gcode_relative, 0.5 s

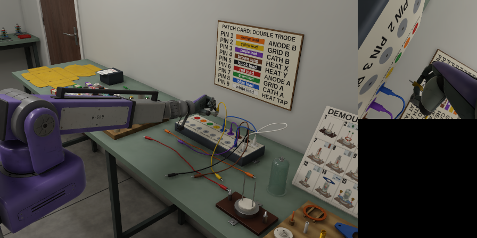R 858 -79 120, 50 -85 -18, 86 50 7, 0, tips 18 37 104, 19 59 104, 7 33 77, -8 29 70, -17 31 61. Base. Camera -275 -760 708, 70 57 -43, 63 -78 1

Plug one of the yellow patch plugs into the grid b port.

G91 G1 X0.5 Y-1.5 Z-16.1 A-0.5 B1.1 C0.1 S0.4
